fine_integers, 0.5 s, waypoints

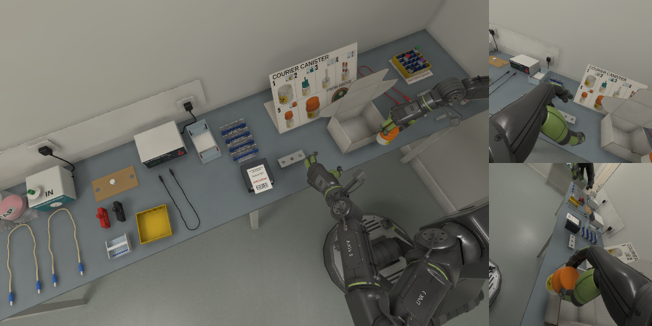R 442 -5 236, -2 5 -100, 22 98 4, 48, tips 15 15 124, 23 76 125, 6 80 125, -10 43 56, -22 42 51. L 399 332 336, 45 -62 -64, -81 -59 1, 74, tips 15 -2 124, 24 -92 126, 7 -91 126, -10 -40 66, -21 -39 60. Base. Camera 174 678 1183, 36 -11 -93, -38 -92 -4
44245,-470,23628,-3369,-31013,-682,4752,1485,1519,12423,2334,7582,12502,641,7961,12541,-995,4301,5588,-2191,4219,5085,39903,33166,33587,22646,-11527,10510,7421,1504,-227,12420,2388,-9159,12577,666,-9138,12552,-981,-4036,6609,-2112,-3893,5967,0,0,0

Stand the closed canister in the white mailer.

56502,45,21839,-3336,-31087,-288,3193,1857,5520,11122,2149,5764,12102,569,5867,11929,-1024,4239,5614,-2140,4176,5115,39878,33182,33587,22639,-11532,10517,7452,1506,-224,12417,2382,-9142,12578,668,-9218,12545,-989,-4028,6518,-2088,-3886,5971,-8,-1,-1
